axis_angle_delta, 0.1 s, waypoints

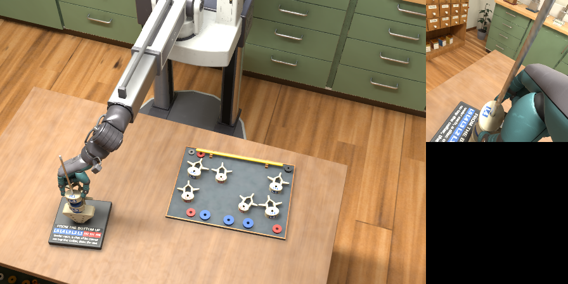R 850 -63 173, 36 6 -93, 23 -97 2, 23, tips 15 16 122, 15 76 123, 7 32 70, -8 28 64, -17 31 57. Base. Camera 1570 564 1615, -58 -15 -80, -29 96 3

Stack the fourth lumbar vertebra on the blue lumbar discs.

position: 0.0 0.0 -1.5; rotation: 0.47 0.88 0.10 0.1; gripper: 0.9; thumb: 0.1 1.3 -0.2; index: 0.1 -1.3 -0.1; middle: 0.0 -0.1 0.1; ring: 0.0 0.0 -0.1; little: 0.0 0.0 0.1
base: 0.0 0.0 0.0
